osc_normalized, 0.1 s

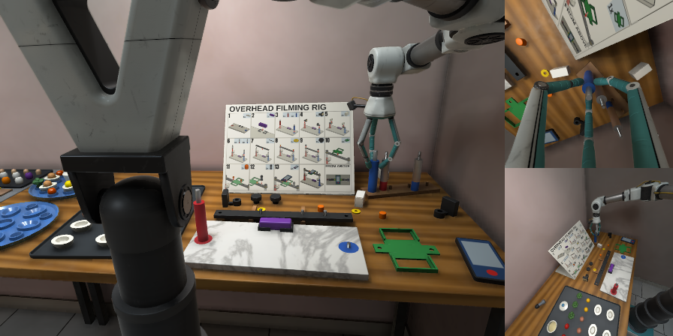R 588 -442 902, 1 0 -100, 53 -85 1, 23, tips 0 -18 200, 15 9 200, -15 9 200. Base. Camera -368 -224 1253, 92 15 -35, 14 -99 -5

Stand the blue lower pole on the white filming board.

[0.000, 0.000, 0.000, 0.000, 0.000, 0.000, 0.92, 0.000, 0.011, -0.006, -0.009, -0.008, -0.007, 0.014, -0.008, -0.006, 0.000, 0.000, 0.000]
